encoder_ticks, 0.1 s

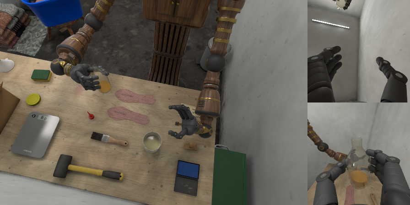R joints 14 33 84 134 -80 -9, 558 -244 290, 18 96 23, 93 -25 28, 48, tips 0 -34 144, 23 26 146, 0 31 146, -23 31 146. L joints 36 3 37 -47 95 -4, 656 91 238, 15 -75 64, 98 3 -19, 88, tips 0 54 145, 23 -52 146, 0 -51 147, -23 -52 147. Torso joints 879. Camera 916 28 936, -42 -4 -91, -20 98 4
2212,2421,3005,3573,1133,1943,48,0,-34,144,23,26,146,0,31,146,-23,31,146,2457,2078,2465,1513,3125,1998,88,0,54,145,23,-52,146,0,-51,147,-23,-52,147,879

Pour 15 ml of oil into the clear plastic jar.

2194,2488,2971,3581,1073,1838,33,0,-15,140,23,17,143,0,20,144,-23,18,144,2456,2080,2467,1515,3125,1999,88,0,54,145,23,-52,146,0,-52,147,-23,-52,147,879
